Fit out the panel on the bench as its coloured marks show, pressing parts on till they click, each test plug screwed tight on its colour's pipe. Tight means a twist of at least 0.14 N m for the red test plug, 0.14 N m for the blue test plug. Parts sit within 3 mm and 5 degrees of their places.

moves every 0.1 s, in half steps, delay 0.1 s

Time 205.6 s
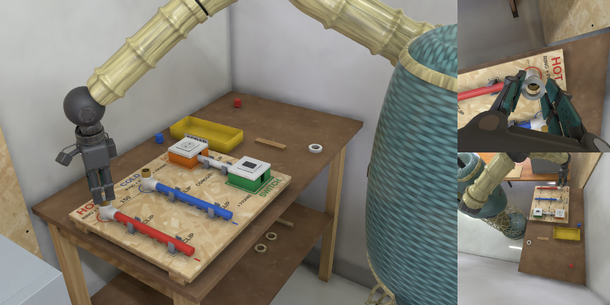C530 R419651477496600507458492590039e517528502

R500508503
R497504507499500498500
R497504507492500496500
R497506507485500493500
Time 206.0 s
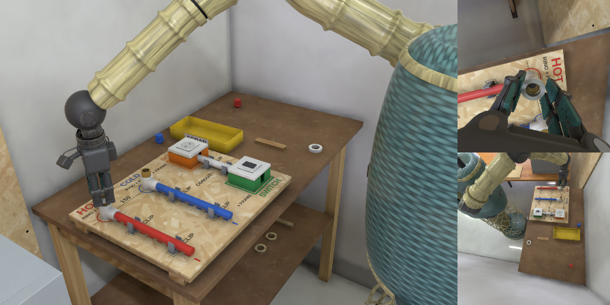C530 R418653477496600506458493590039e516529502

R499506506489500495500
R498504504496500498500
hold
hold
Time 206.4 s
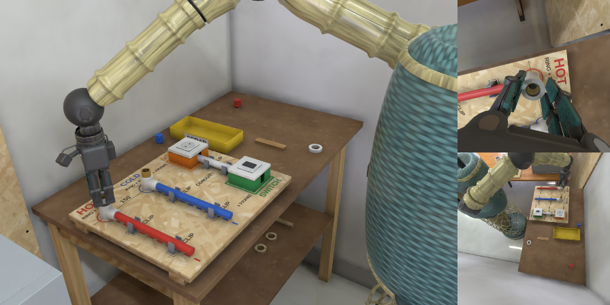C530 R418654477500600498458501591039e516533508

R500508500
R502514499
R500518500
R500514500
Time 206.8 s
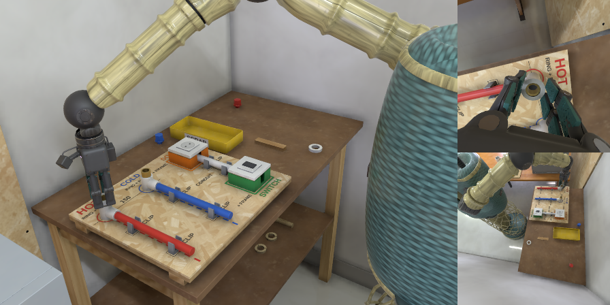C530 R418656477500600499458501591039e515534508

hold
R500502500
hold
hold
R500502500500500500516
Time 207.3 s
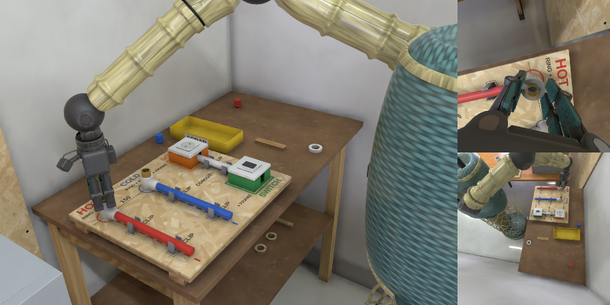C530 R418657477500600499458501591039e515534508

hold
hold
hold
R503488500
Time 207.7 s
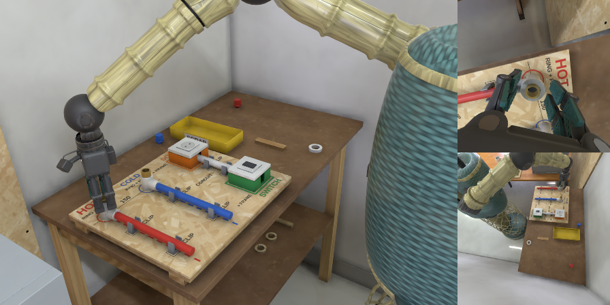C530 R418658478500600499458501591056e515535507

R507468503
R521452512500500500506
R546446527
R569456542e554436545
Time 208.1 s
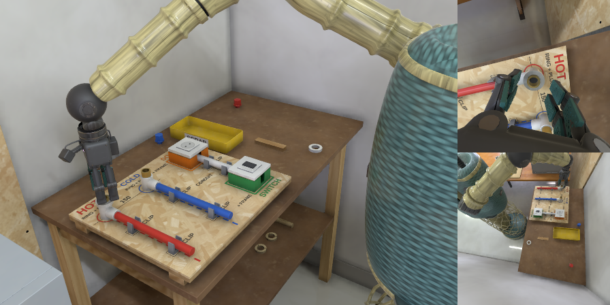C530 R421650479500600499458501591062e518530509

R584474553e558440555
R590490559e560446553
R591498560e559452549
R593500559e558456547
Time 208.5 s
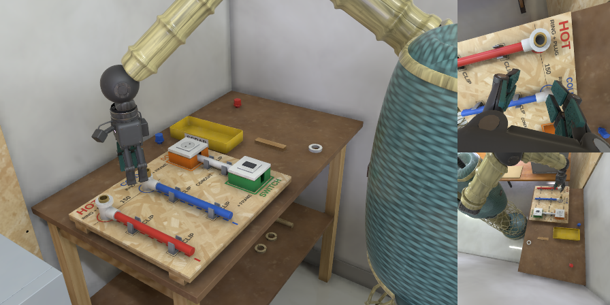C530 R439645491499600499458500591062e530516519

R595500558e559458546
R595500558e560460543
R593500559e562464542
R592500557e562466539
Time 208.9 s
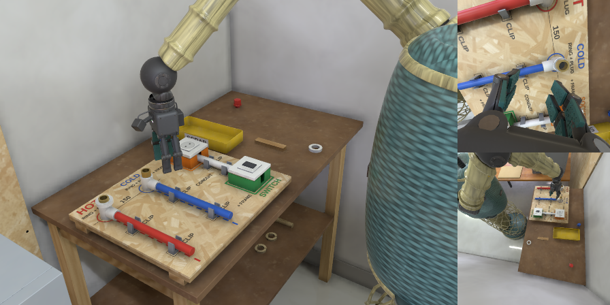C530 R459645503499600499458501591062e543507529

R593502559e562470539
R592500557e564472538
R592500557502500499500e564474535
R592500557
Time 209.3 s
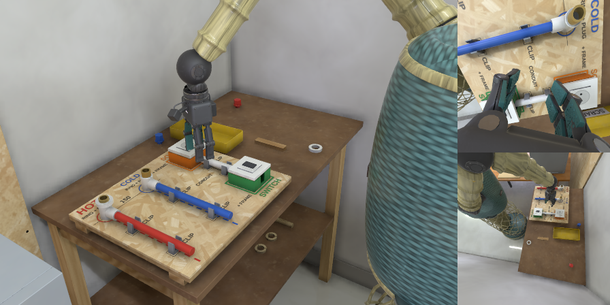C530 R482646518499600499457500590062e561499539

R593498559
R592498557
R592500557
R592500557e573486534
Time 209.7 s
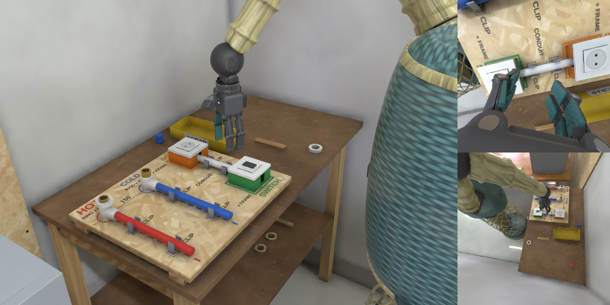C530 R499645529499600499457500590062e572494545

R593500559e577488536
R593500559e578490531
R592500557e580490527
R592498557e582492526
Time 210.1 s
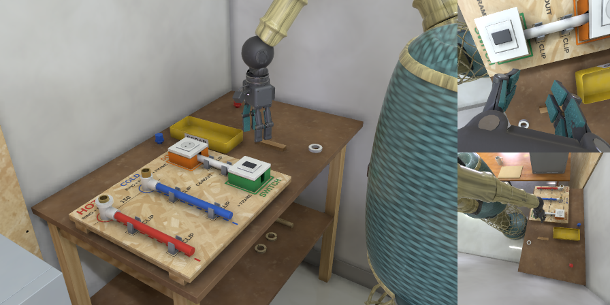C530 R522646543499600499457500590062e594491554

R592498557e583494524
R593500559502500496500e585498520
R593500559e589500518
R593500559
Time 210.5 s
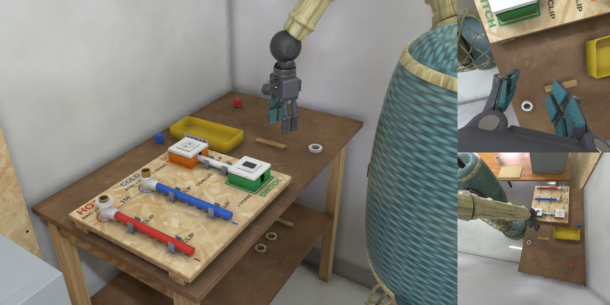C530 R540646554499600499457500590062e609491558

R592500557
R589514557
R584536553e551516520
R564560543e508524526
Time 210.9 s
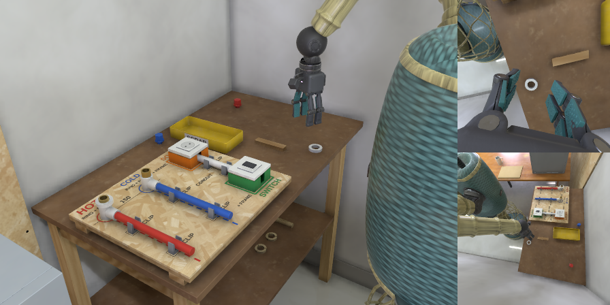C530 R561649567499600499457500590062e631493563

R541580530e456526528
R519578516e427526525
R505558507e431518517
R501536502e451512507
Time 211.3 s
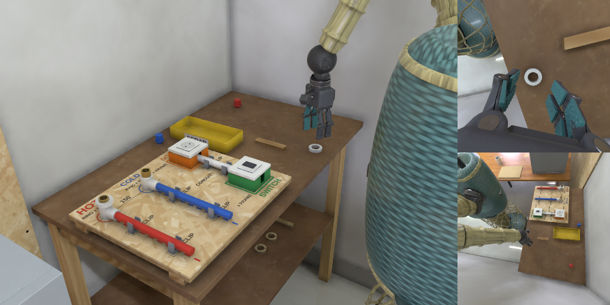C530 R567664571500600499457501590062e624498568

Re476504500
hold
R499498498
hold
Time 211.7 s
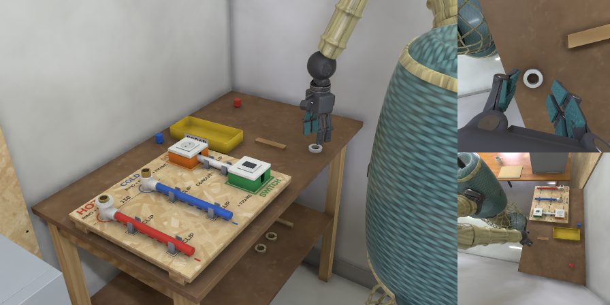C530 R567667572500600500457500590062e618499569

hold
hold
R499498498
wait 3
R497520495
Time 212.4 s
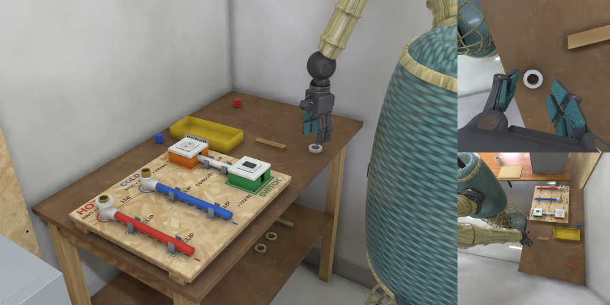C530 R567667571500600500457500590062e618499569

R494540492
R494546495
R496538498e442518504
R502520499e468510503
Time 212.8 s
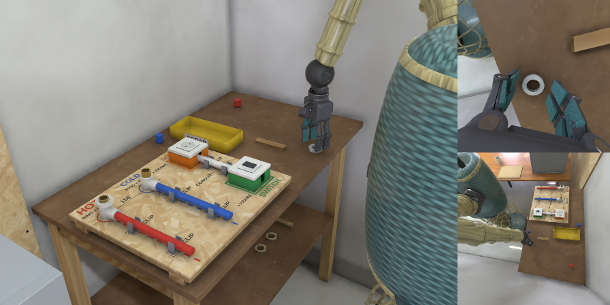C530 R566673570500600500457500591062e607502570

R502506499e490502500
Re499500498
R499500498500498500470
hold
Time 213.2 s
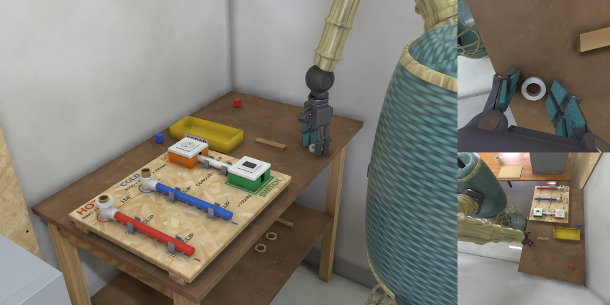C530 R566676570500600500457500590062e603504570

R500498500
hold
hold
hold
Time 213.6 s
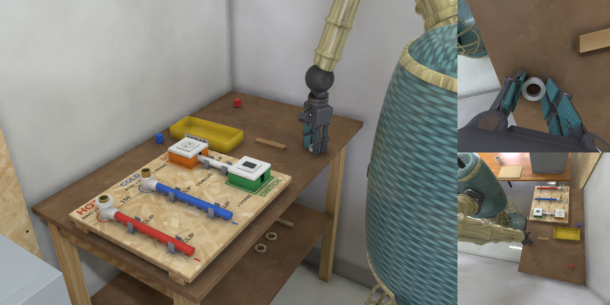C530 R566676570500600500457500590040e603504570

R500478500500500500490
R500454500e563478495
R498424497e596466486
R493408493500502500500e606462477
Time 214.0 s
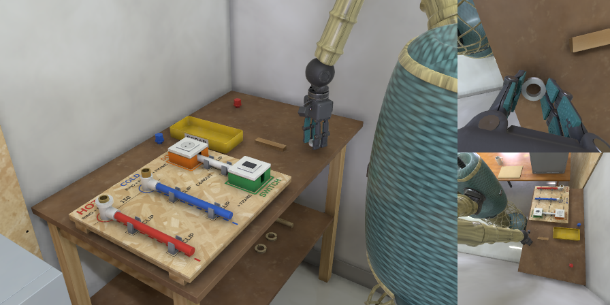C530 R566667570500600500457500590040e615499569

R474404484e585464472
R450414474500500500500e542470470
R425442463e483478475
R407470455503500500500e438488482
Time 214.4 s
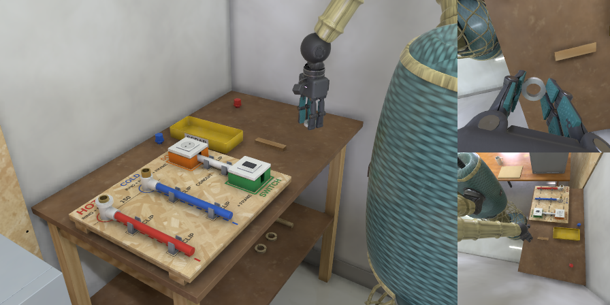C530 R558650567499600500457499590040e626493564

R399488451e412494483
R400496448
R400500448500500503500
R398502449
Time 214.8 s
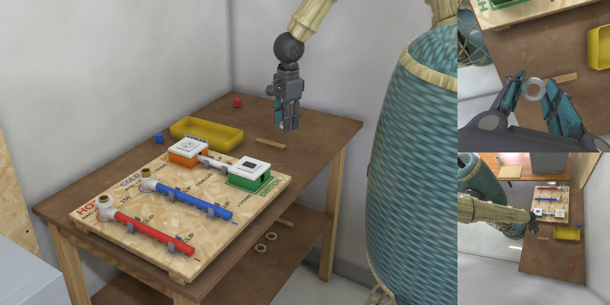C530 R538648556500600502457498590040e609491559

R397502451501500504500
R399500451e417510476
R401500450501500502500e419514476
R401500450501500502500e422516472
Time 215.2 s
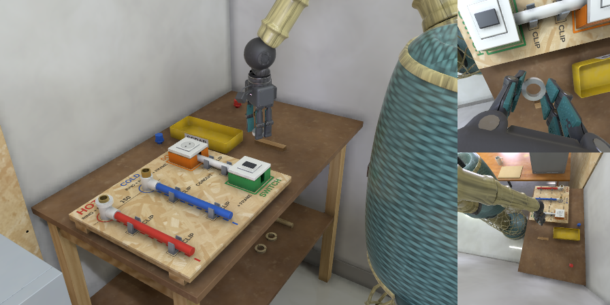C530 R516648546499600503457497590040e590492553

R400502448e422516469
R400500448502500503500e425518470
R401500450e426520469
R401500450
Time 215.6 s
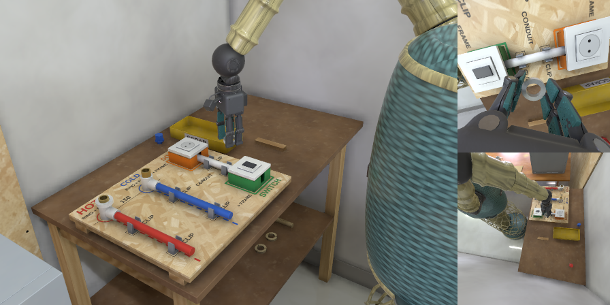C530 R492648533498600505457495590040e568497545

R399500451500500503500
R401500450
R401500450502500503500
R401500450
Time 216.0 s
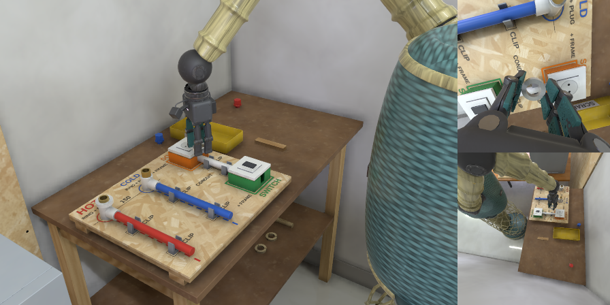C530 R471648523498600505458494590040e553503536

R401500450e440534467
R402500452501500502500e441538468
R407504455502500503500e441538465
R413506456
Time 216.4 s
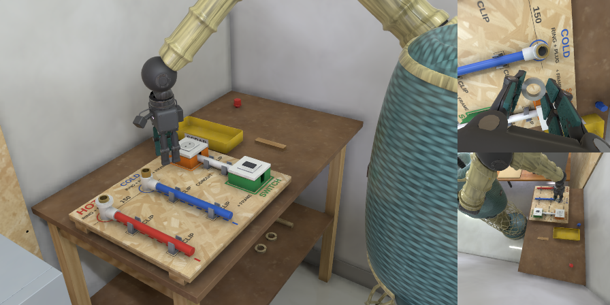C530 R450648512497600506458493590040e539511529

R437512466
R461516479
R483512493
hold
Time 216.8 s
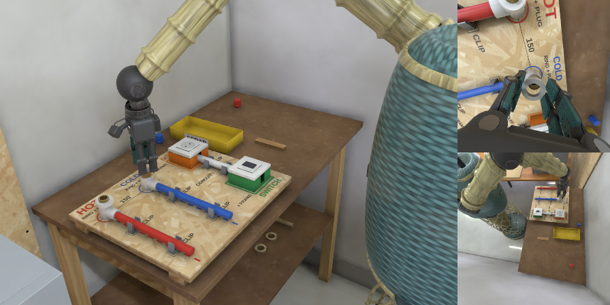C530 R440651507496600507458493590040e533516525

hold
hold
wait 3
R503500500
hold
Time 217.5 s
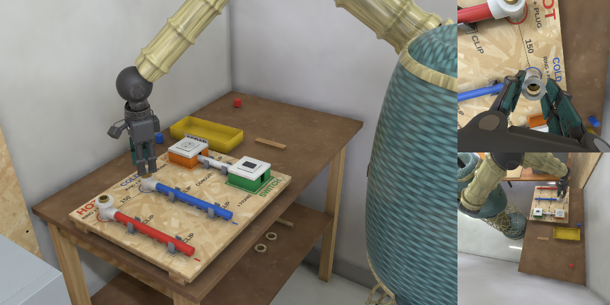C530 R440651507496600506458492590040e532516524

hold
hold
R499500498
R498502497
R499508498502498499500
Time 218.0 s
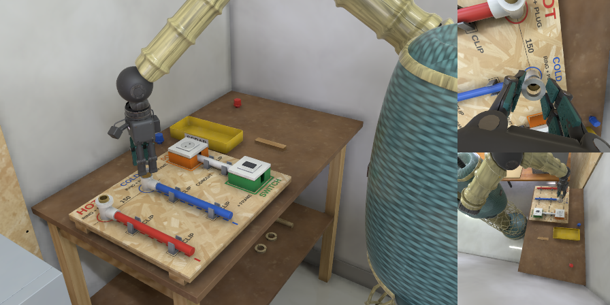C530 R440651507496600506458492590040e532517524

R500512500
R498510504500500500500
R496504505
R497504507490500497500
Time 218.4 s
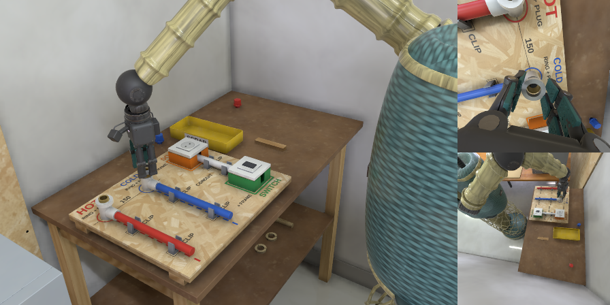C530 R440653507496600507457492590040e531518524

R497508507484500492500
R497508507488500494500
hold
hold
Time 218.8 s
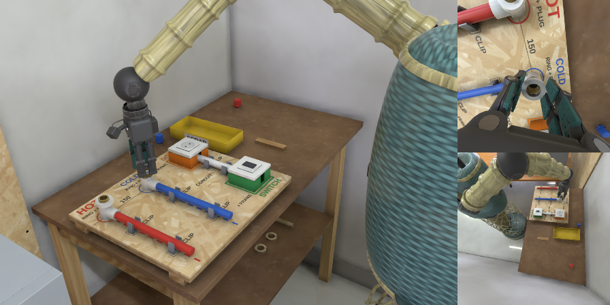C530 R439653508501600498457502590040e532522532

R498504501500500500500
R500504500
R500504497
R500504497503500500500
